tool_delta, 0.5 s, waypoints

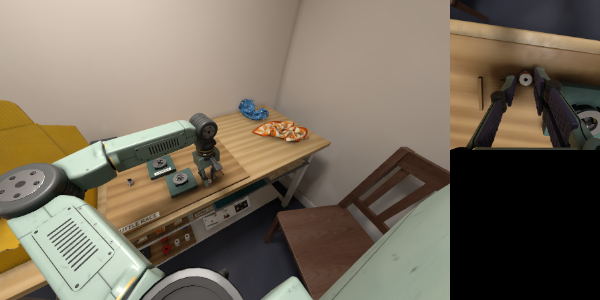R -67 493 394, 0 100 0, -81 0 -59, 27. Base. Camera 539, 0 65 76, 100 0 0

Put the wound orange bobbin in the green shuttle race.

R499500509500500500500 B501499500
